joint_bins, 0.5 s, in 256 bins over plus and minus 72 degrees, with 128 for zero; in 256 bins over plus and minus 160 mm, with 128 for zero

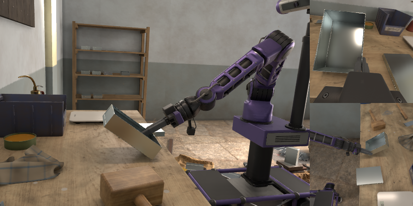R joints -67 52 -44 93 -91 10 138, 663 320 45, 87 -2 -50, -2 -100 1, 2. Torso joints 57. Camera 838 1156 317, -24 -95 -19, -97 24 6

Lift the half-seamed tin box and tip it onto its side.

137 123 148 142 78 166 171 0 128
